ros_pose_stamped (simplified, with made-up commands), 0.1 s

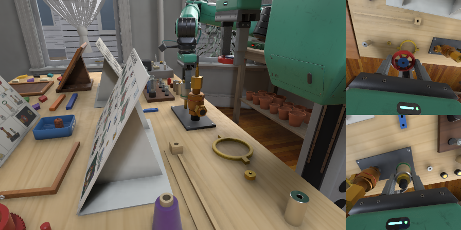R 388 -243 115, -1 0 -100, 0 -100 0, 40. L 381 117 271, -1 0 -100, 0 -100 0, 59. Base. Camera 607 578 344, -18 -90 -40, -98 20 0
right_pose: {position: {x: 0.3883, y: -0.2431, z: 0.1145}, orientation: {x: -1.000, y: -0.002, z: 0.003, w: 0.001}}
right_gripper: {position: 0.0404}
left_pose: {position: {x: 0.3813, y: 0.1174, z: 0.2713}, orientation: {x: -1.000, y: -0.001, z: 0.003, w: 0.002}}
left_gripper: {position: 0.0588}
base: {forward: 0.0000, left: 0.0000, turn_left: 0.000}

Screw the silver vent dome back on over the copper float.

right_pose: {position: {x: 0.3884, y: -0.2433, z: 0.1118}, orientation: {x: -0.968, y: 0.253, z: 0.002, w: 0.002}}
right_gripper: {position: 0.0304}
left_pose: {position: {x: 0.3818, y: 0.1173, z: 0.2718}, orientation: {x: -1.000, y: -0.001, z: 0.003, w: 0.001}}
left_gripper: {position: 0.0489}
base: {forward: 0.0001, left: 0.0001, turn_left: 0.000}
